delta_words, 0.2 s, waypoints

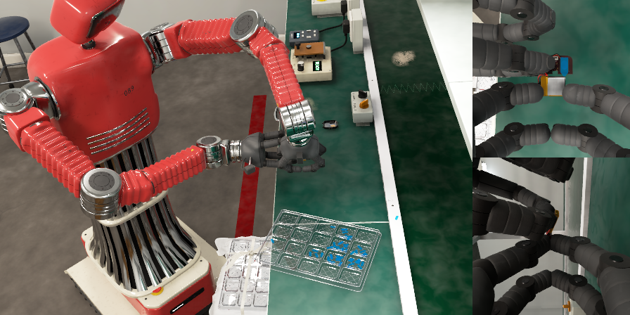R 42 963 1262, 100 0 -10, 0 100 0, 0, tips 18 -6 146, 18 5 146, -18 5 145, -18 -5 145. L 49 976 1207, 4 91 41, 100 0 -9, 14, tips 18 16 131, 18 -14 131, -18 -8 128, -18 8 128. Camera 1050, -8 61 79, 99 13 0

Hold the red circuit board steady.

R right 0t500524485i500465474m500467477r500533477 L right 1 tipaway 0 close 14t500496498i500506497m500500500r500500500
